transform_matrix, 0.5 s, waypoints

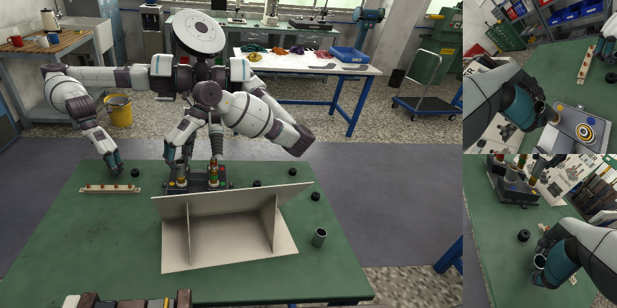R 579 -347 38, 0 0 -100, 77 64 0, 44, tips 21 26 153, 34 90 155, 9 90 154. L 693 -61 156, 0 0 -100, -76 64 0, 26, tips 21 -35 153, 34 -82 155, 9 -82 154. Base. Camera 1422 32 717, -81 9 -58, 7 100 6
right matrix: -0.643 0.766 0.000 0.579 0.766 0.643 -0.001 -0.347 -0.001 -0.001 -1.000 0.038; gripper: 0.044; thumb: 0.021 0.026 0.153; index: 0.034 0.090 0.155; middle: 0.009 0.090 0.154
left matrix: -0.644 -0.765 -0.003 0.693 -0.765 0.644 -0.001 -0.061 0.003 0.002 -1.000 0.156; gripper: 0.026; thumb: 0.021 -0.035 0.153; index: 0.034 -0.082 0.155; middle: 0.009 -0.082 0.154
base: 0.000 0.000 0.000

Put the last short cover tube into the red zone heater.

right matrix: -0.643 0.766 0.000 0.579 0.766 0.643 -0.002 -0.347 -0.001 -0.001 -1.000 0.038; index: 0.034 0.089 0.155
left matrix: -0.645 -0.765 -0.002 0.693 -0.765 0.645 -0.003 -0.062 0.003 -0.001 -1.000 0.122; gripper: 0.011; thumb: 0.022 -0.052 0.149; index: 0.033 -0.074 0.153; middle: 0.009 -0.072 0.151
